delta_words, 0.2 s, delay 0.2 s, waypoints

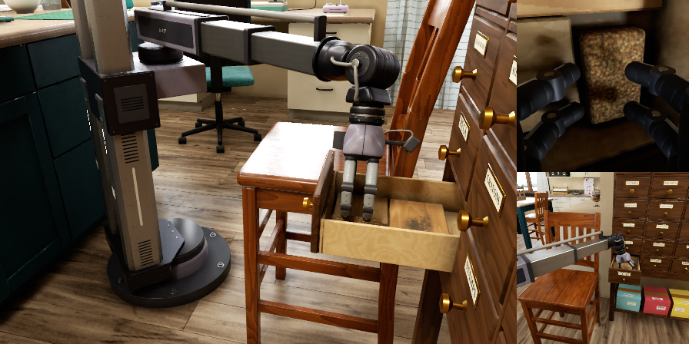R 170 384 660, -9 94 -33, -25 -34 -91, 34, tips 18 -25 147, 18 25 146, -18 25 146, -18 -25 147. Camera 1069, 0 42 91, 100 1 0

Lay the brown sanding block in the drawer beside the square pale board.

R right 1 up 1 away 2 close 15t500501500i500499500m500499500r500502500
